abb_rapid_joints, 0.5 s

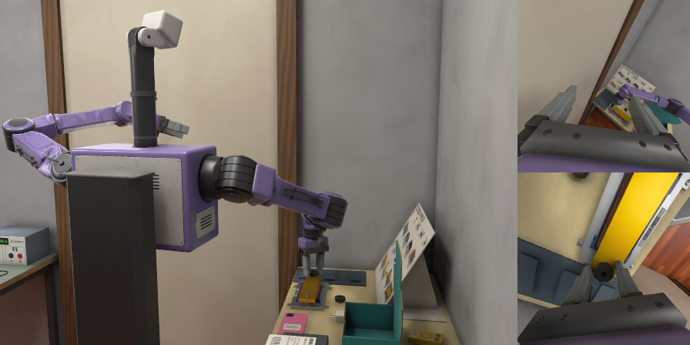R joints 59 45 107 72 43 93 134, 573 -315 853, 0 0 -100, -70 72 0, 41. L joints 146 69 53 115 132 35 -26, 532 151 1332, 54 -78 -32, -77 -61 20, 94. Torso joints 834. Base. Camera -1095 -721 1446, 93 34 -14, 34 -94 -1
T_ROB_R: MoveAbsJ [59.0,44.9,106.7,71.9,43.3,92.8,133.7], vmax, fine, tool0;
T_ROB_R: g_MoveTo 40.9;
T_ROB_L: MoveAbsJ [146.4,69.3,52.8,115.0,132.0,34.9,-26.1], vmax, fine, tool0;
T_ROB_L: g_MoveTo 94.0;
Set_torso [834.2];
Set_base [0.0,0.0,0.0];

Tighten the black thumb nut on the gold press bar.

T_ROB_R: MoveAbsJ [65.6,45.8,96.3,71.7,51.6,87.9,58.4], vmax, fine, tool0;
